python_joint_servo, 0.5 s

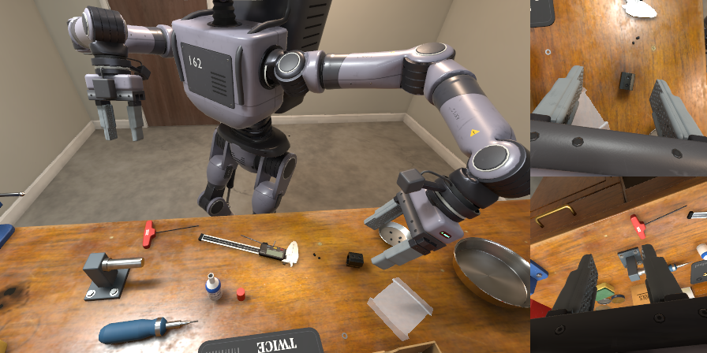R joints 101 2 -80 83 -94 86 -134, 454 80 206, 27 23 -94, -59 81 3, 50. L joints 48 109 -62 76 -44 82 -95, 285 615 121, 27 -43 -86, -86 -52 -1, 75. Torso joints 378. Camera 625 624 497, -59 -48 -65, -64 77 2
right.servo_j([1.764, 0.039, -1.394, 1.446, -1.641, 1.507, -2.341])
right.gripper.move(0.050)
left.servo_j([0.846, 1.904, -1.091, 1.319, -0.768, 1.438, -1.658])
left.gripper.move(0.075)
torso.move(0.378)

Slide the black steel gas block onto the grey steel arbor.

left.servo_j([0.853, 1.900, -1.274, 1.300, -0.704, 1.337, -1.800])
